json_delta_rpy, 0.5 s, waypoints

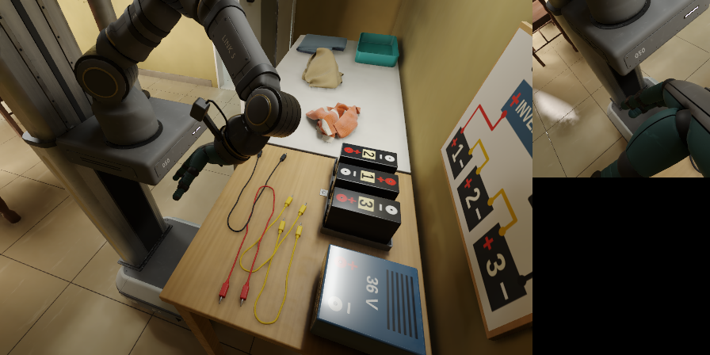R 331 -182 215, -45 -70 -55, -54 70 -46, 81, tips 13 -10 103, 18 89 104, 3 90 105. Base. Camera 571 -425 545, -21 67 -71, 95 32 2

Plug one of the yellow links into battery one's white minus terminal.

{"arm": {"position": {"x": 78.9, "y": 110.8, "z": -150.0}, "rotation": {"roll": 31.2, "pitch": -12.2, "yaw": -67.7}}, "base": {"forward": -0.2, "left": 0.1, "turn_left": 0.0}}
